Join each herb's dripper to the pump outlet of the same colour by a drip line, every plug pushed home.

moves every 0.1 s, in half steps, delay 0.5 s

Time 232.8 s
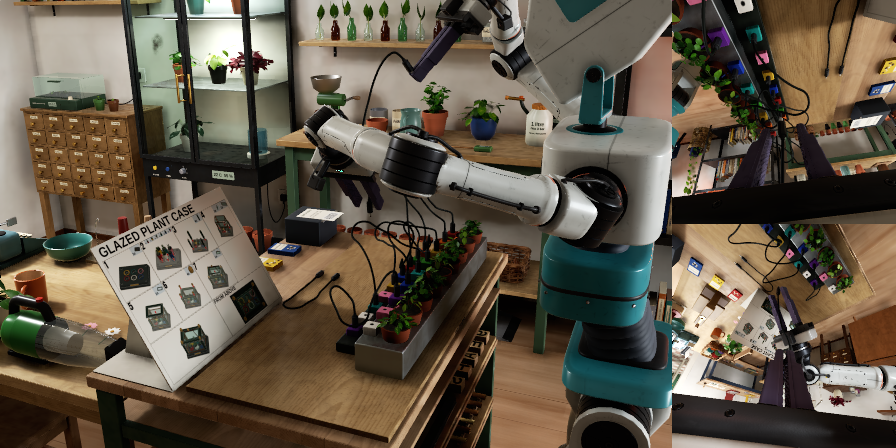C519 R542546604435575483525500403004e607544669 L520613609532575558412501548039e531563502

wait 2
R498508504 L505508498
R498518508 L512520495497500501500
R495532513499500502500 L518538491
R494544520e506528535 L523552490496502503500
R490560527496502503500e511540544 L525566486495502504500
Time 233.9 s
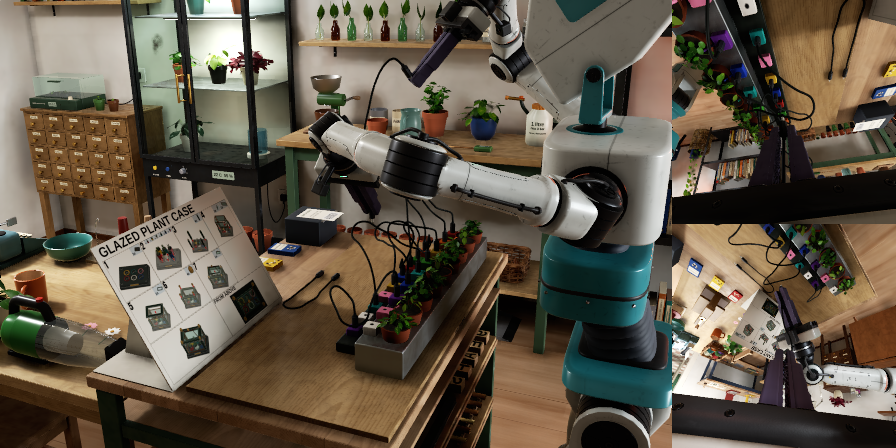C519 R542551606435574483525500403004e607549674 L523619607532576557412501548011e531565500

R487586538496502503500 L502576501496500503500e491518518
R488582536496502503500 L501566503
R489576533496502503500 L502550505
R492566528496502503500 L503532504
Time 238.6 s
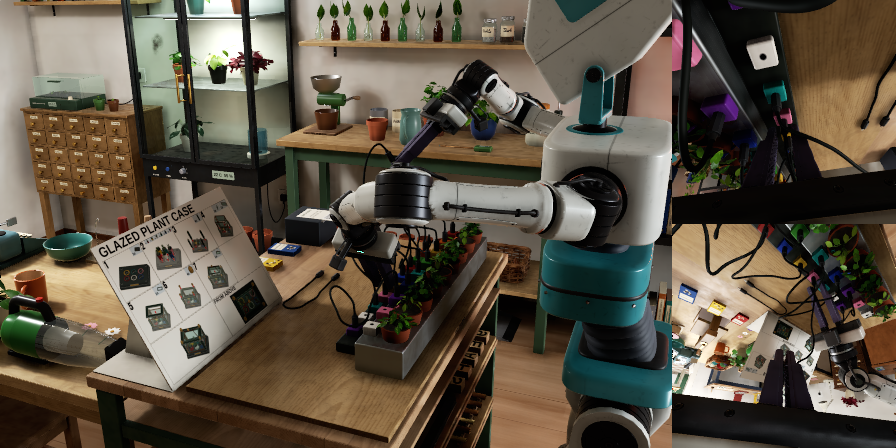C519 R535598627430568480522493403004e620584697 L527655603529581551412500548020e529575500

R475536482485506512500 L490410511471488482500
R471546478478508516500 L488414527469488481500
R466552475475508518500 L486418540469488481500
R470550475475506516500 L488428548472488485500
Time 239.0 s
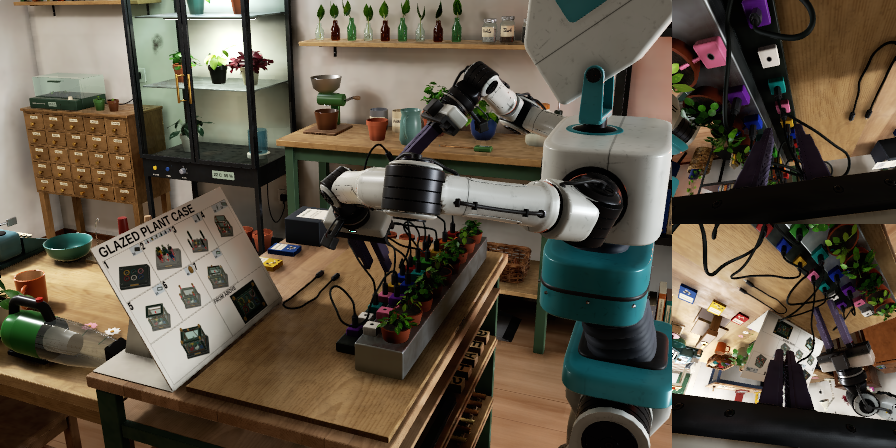C519 R534599626429567479521492403004e620585697 L523639596530582549411505546032e531568496

R477540479479506514500 L493442551476490490500
R483528484486504509500 L499462545486494493500
R489516490493502505500 L501480537493496496500
R496508495496500503500 L500492525
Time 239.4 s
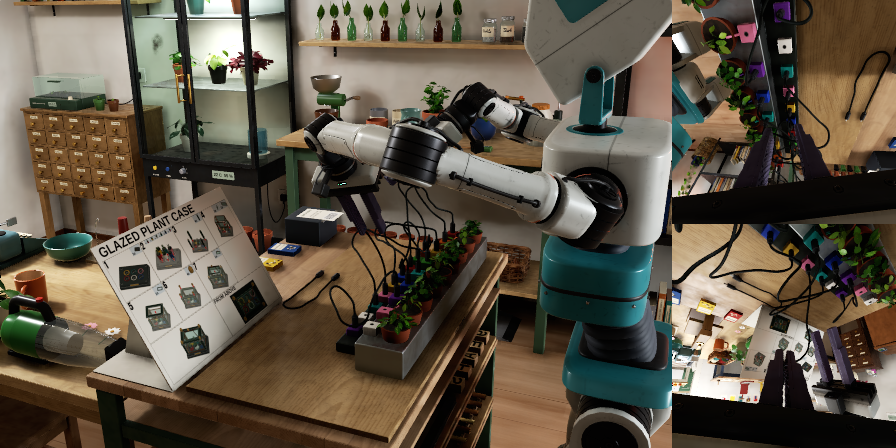C519 R529608622422557475517480403004e621596698 L520619600537587534410525535032e532558515

L501500514
L501502507
hold
hold
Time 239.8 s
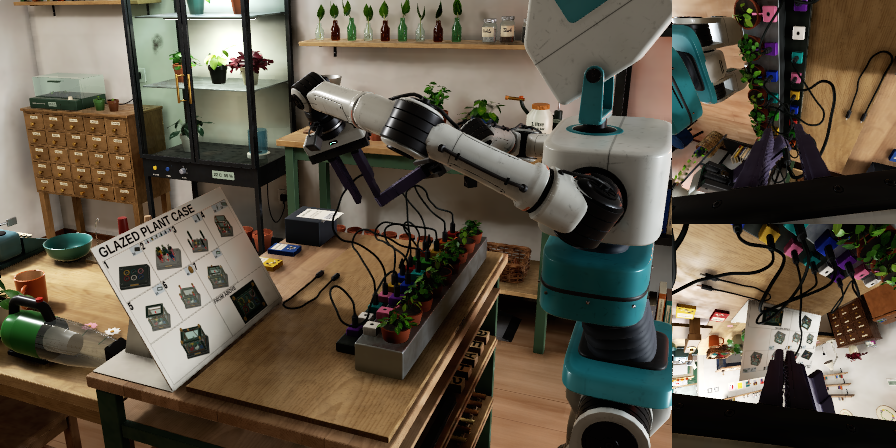C519 R524616618416546471516469406004e622605696 L519608610542588523410537525032e535556536

hold
L503502504
L504502509
L507504517
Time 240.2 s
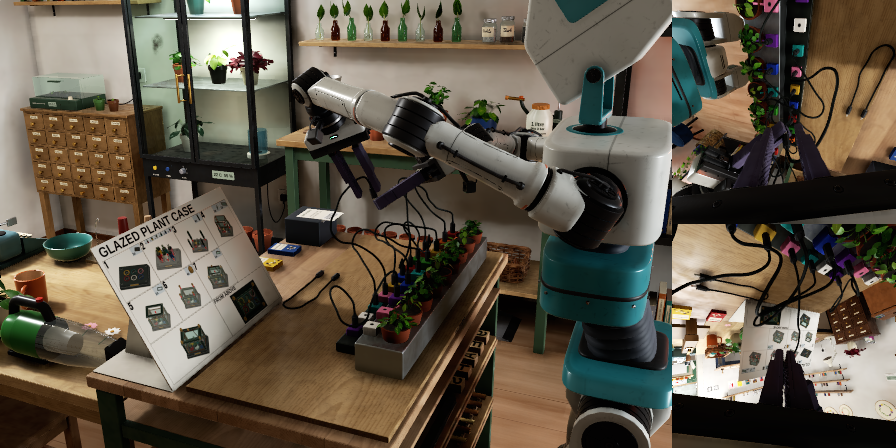C519 R524616617416545470516468407004e622606697 L520607613542588522410537524032e535557538

L508506523498500499500
L509508525
L509506525
L507504517
L503502511
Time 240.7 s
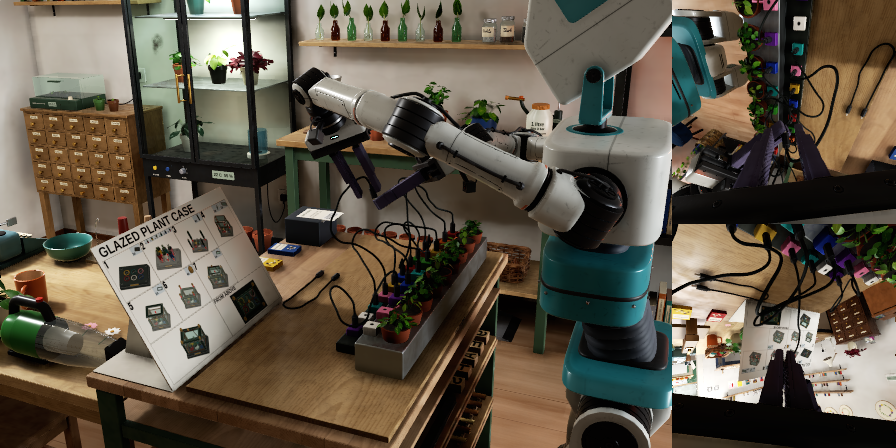C519 R524616617416545470516468407004e622606697 L520608615542588522410537524032e535557539

hold
hold
L500500500500500500467
hold
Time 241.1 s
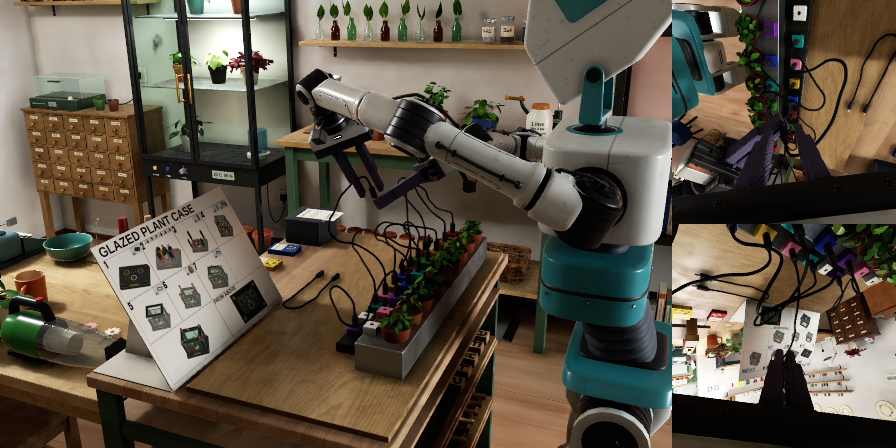C519 R524616617416545470516468407004e622606697 L522609620542588521410537524032e536558544

hold
hold
hold
hold
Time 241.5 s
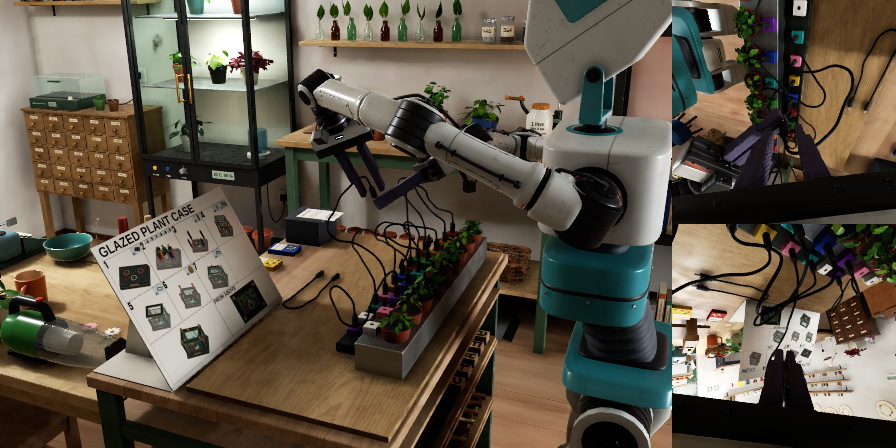C519 R524616617416545470516468407004e622606697 L522609621542588522410537524032e536559545

hold
hold
R500500500500500500520
hold
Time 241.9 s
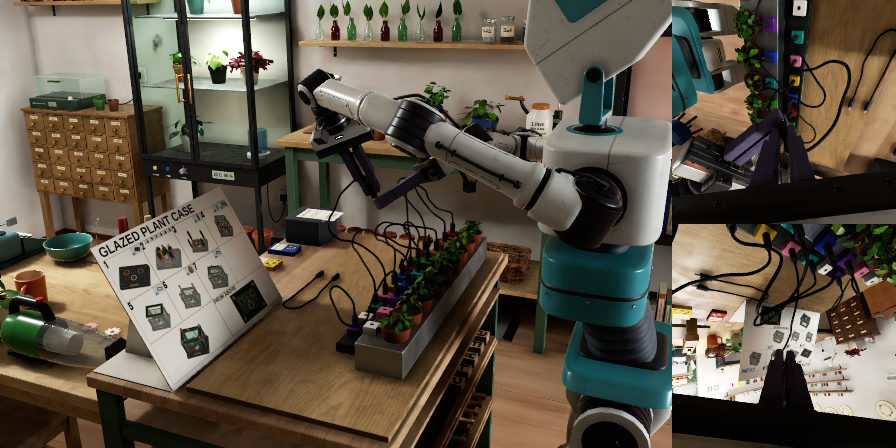C519 R524616617416545470516468407004e622606697 L522609621542588522410537524011e536559545

hold
hold
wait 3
R504498502 L500498500
R507494504 L499494502
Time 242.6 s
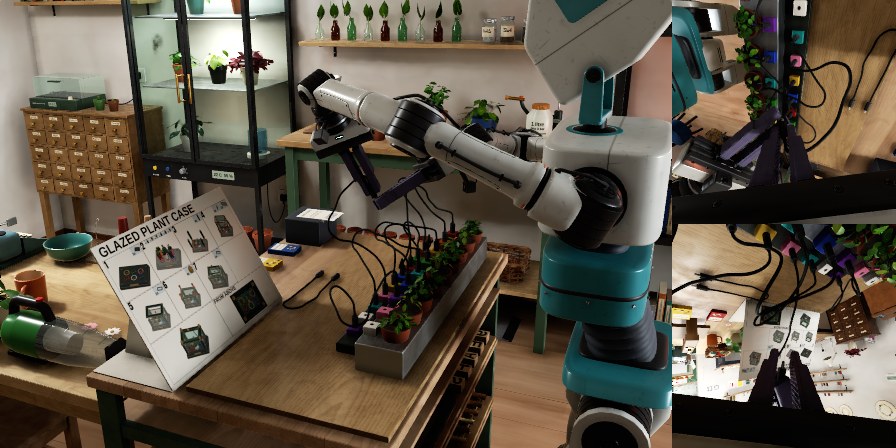C519 R524616617416545470516468407024e622606697 L522609621542588522410537524011e536559545

R517490507 L497490501
R525488509 L496490495
R523494517496504495500 L497492480501502503500
R516502522490508488500 L497496458504504505500e488476446
R503516529483516480500 L498500431509508505500e486472407
R491532534477524470500 L502506411512512507500
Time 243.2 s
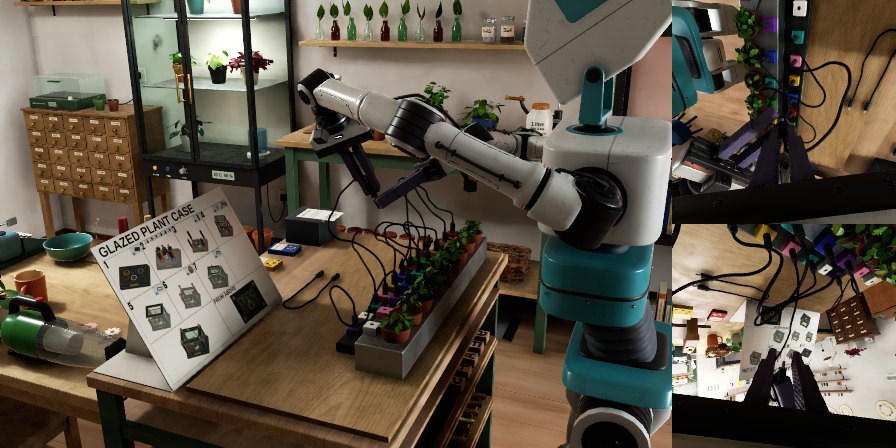C519 R525615618416545470516468407024e624605698 L522609621542588522410537524011e537559546

R486542535472532463500 L503512400513514509500
R482544538468538458500 L502514397515516510500
R481544540468542458500 L500518398514516512500
R481544540471544460500 L498526402512516511500
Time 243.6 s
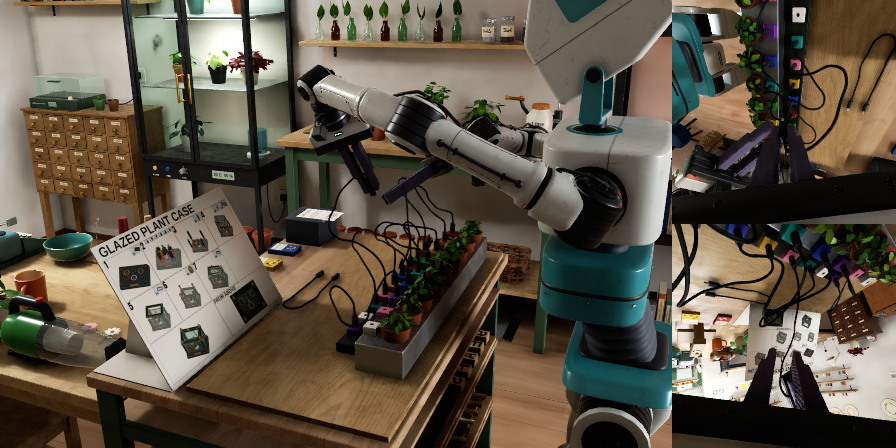C519 R529615622417548471510462408024e628603699 L521607615541588523410535527011e535554534

R482544538473546461500 L495534402512516511500
R484544539475548462500 L493540406512516511500
R484544539478552466500 L494550418511516513500
R483542541482554466500 L494560434511516513500
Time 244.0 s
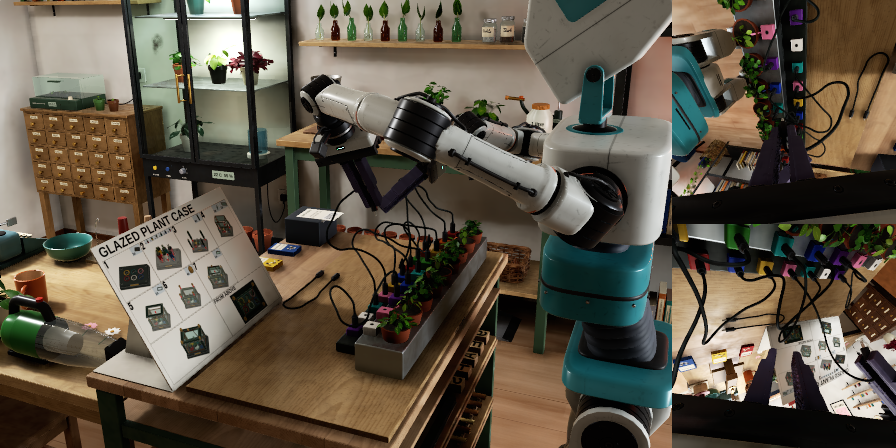C519 R526624631428566478473445421024e622604697 L522610592537588529411524540011e535554504

R483542541484554467500 L497574458509512509500e516536452
R482542538486556467500 L500586478507508508500e509532471
R479540532489558469500 L508582497504506505500e501528485
R473536526493558471500 L514568507
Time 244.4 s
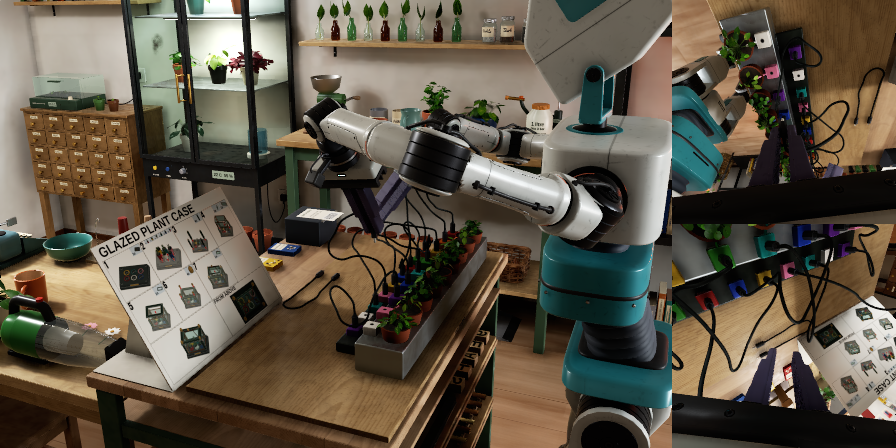C519 R522634639443581487433445451024e614604693 L520618571532588534415511552011e539563482

R465536520496558473500 L519548512
R458536516499556477500 L521528516501500503500
R455540512500546482500 L517514511
R456544511502534488500 L512506507
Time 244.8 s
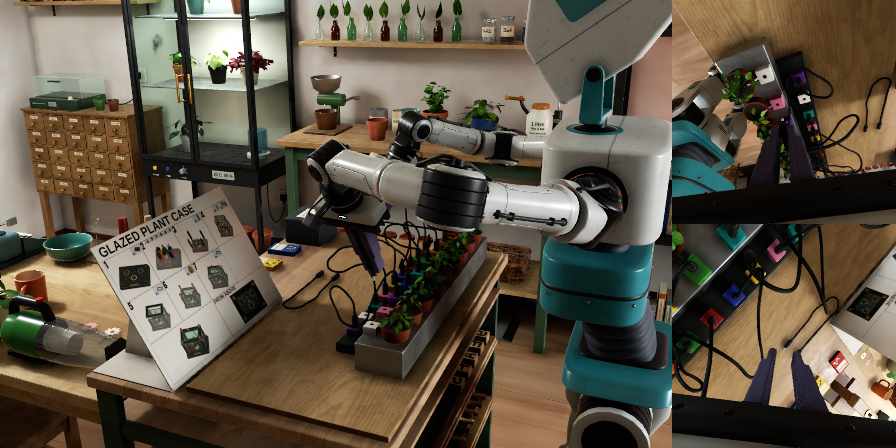C519 R518643648463593496408463492024e604603685 L520635563529588538420501560011e541570475

R463544510501520494500 L507502504
R471542507
R484534505
R492520503502500501500
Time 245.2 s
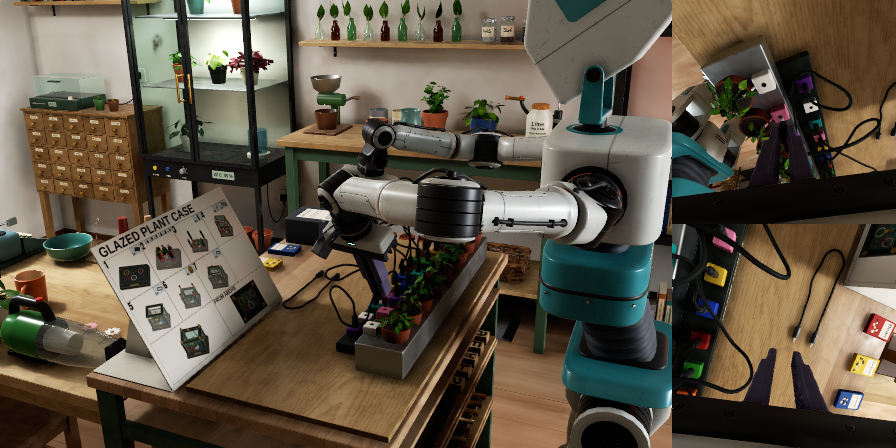C519 R510652652483598504408482534024e590600670 L525645566528588538420500560011e540572475

R497508501
hold
hold
hold
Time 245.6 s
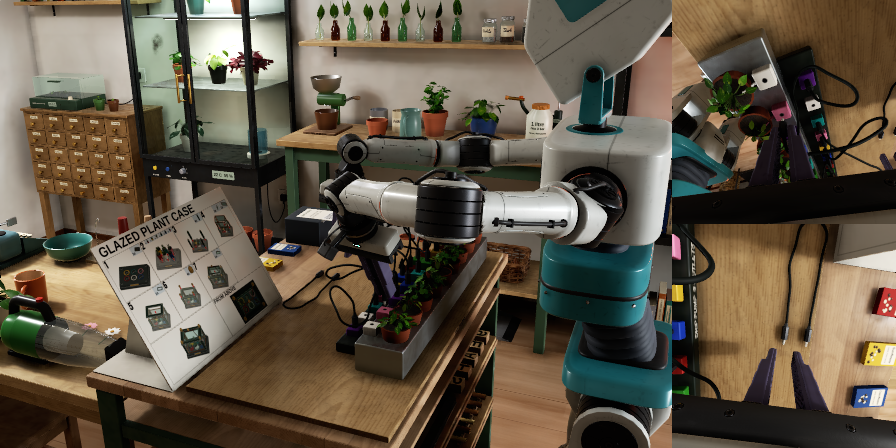C519 R503661653489599506412487545024e585601661 L526645567528588538420500560011e540572475

L498506499
L499512497
L499516497
L500514500
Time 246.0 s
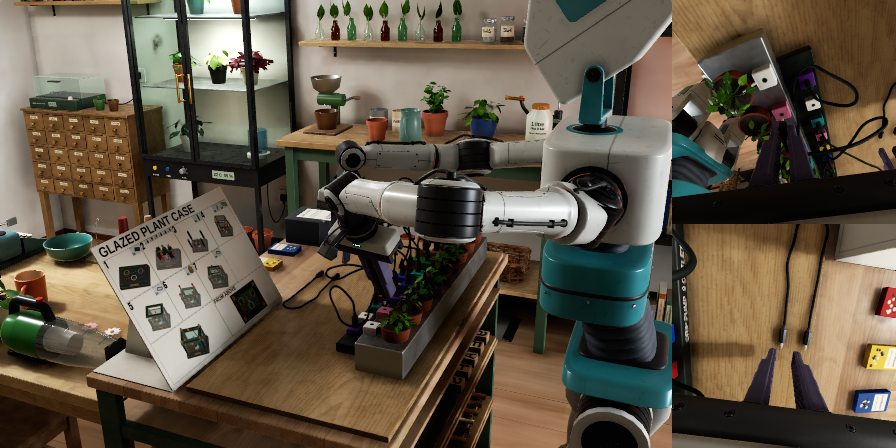C519 R502663654488599507412487546024e584601660 L526645567528588538420500560011e540572475

L500512500
L500510500
L500510500
hold
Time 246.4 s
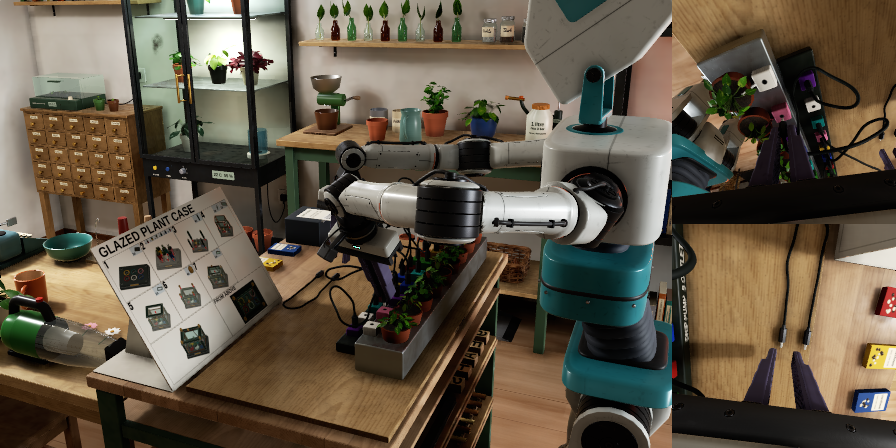C519 R502663654488599507412486545024e585601660 L526647566528588538420500560011e540573475

hold
hold
R498508499 L498514499
R498516499500498500500 L500520500
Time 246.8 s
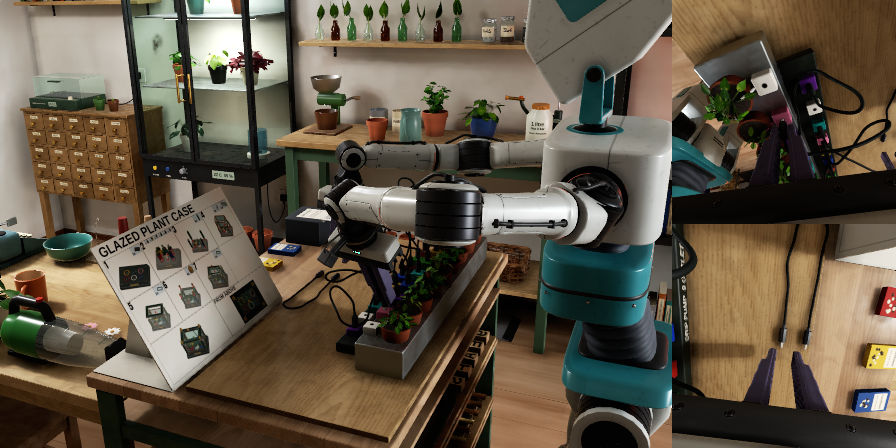C519 R503663654488599507412486545024e585601660 L526649567528588538420499560011e540574475

R500528500 L500522500
R499536502500498500500 L500524500
R497534501 L500528500
R497528501500498500500 L500526500
R497520501
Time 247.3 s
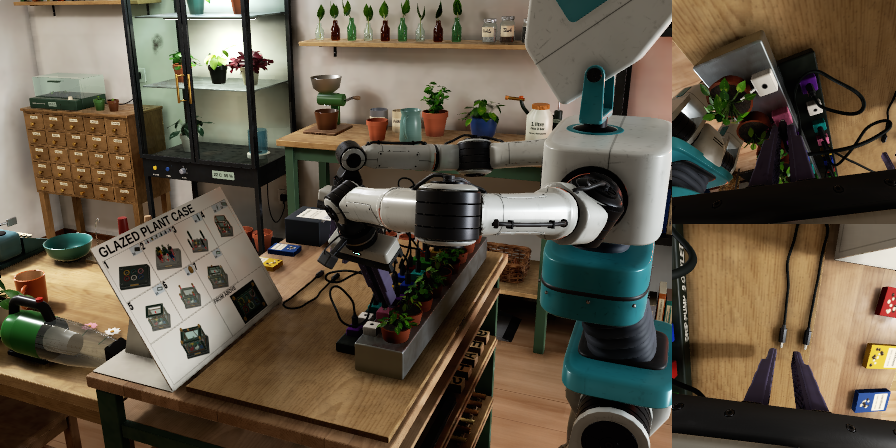C519 R502664653488599507412486545024e585602660 L526649567528588538420499560011e540574475

R497514501
L500516500
L500510500
L500508500
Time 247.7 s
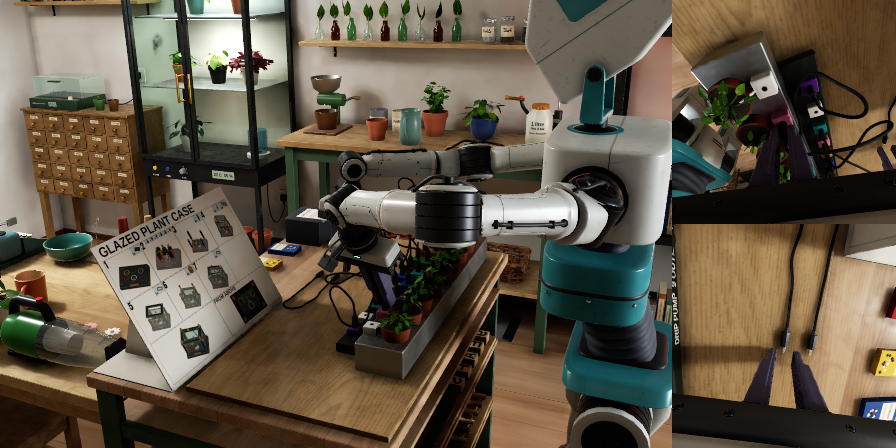C519 R503670653488599506411486544024e585606659 L526650567528588539420499560011e540574475

R497504501500500500497
hold
hold
hold
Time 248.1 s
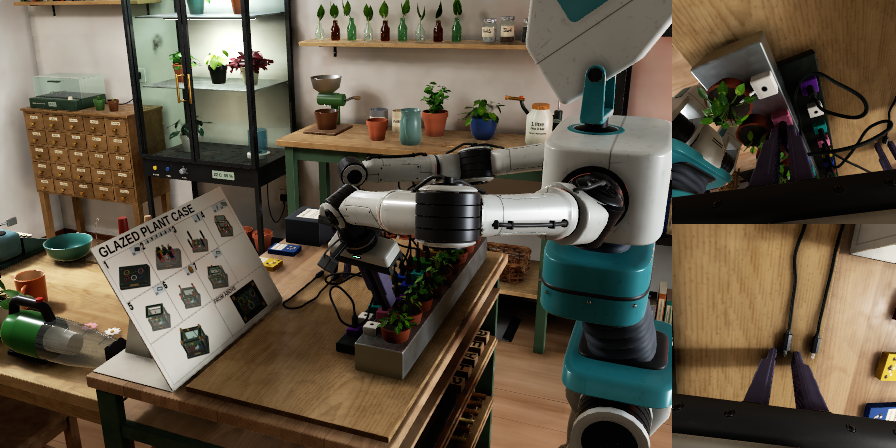C519 R503673653488599506411486543024e585606659 L526650567529588539420499560011e540575475

hold
hold
hold
L498504499
